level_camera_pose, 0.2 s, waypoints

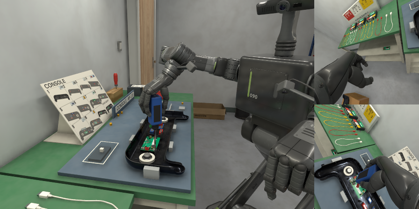R -4 240 625, 0 100 1, -94 0 -34, 36, tips 15 21 124, 20 71 126, 4 72 125, -12 73 120, -28 68 109. L 239 261 281, 0 100 0, 91 0 41, 24, tips 15 -20 125, 15 -74 126, 6 -44 74, -10 -40 66, -21 -39 59. Base. Camera 428, 0 32 95, 100 -1 0
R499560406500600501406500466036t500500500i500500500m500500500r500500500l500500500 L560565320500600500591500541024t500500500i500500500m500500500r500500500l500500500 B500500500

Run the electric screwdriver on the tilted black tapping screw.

R499562407501600501406501465021t500540485i499479494m501490497r502490497 L559565320500600500591500542025r500500499l500500499 B501500500
